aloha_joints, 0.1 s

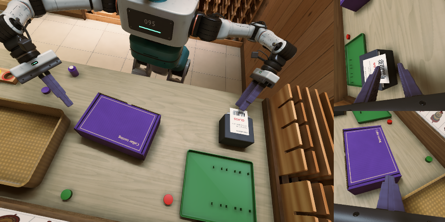R joints 97 49 -77 88 -68 70 -26, 570 -141 1006, 28 61 -74, 91 -42 0, 0. L joints 112 135 -87 126 -71 75 -96, 295 479 935, 65 -24 -72, -75 -12 -65, 42. Torso joints 249. Base. Camera 770 248 1555, -47 -9 -88, -32 94 8
[1.959, 2.353, -1.519, 2.198, -1.237, 1.315, -1.674, 0.33, 1.692, 0.860, -1.352, 1.530, -1.187, 1.217, -0.455, 0.00, 0.249, 0.000, 0.000, 0.000]

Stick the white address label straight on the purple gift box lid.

[1.947, 2.287, -1.555, 2.174, -1.267, 1.265, -1.646, 0.33, 1.692, 0.861, -1.352, 1.530, -1.187, 1.217, -0.454, 0.00, 0.249, 0.000, 0.000, 0.000]
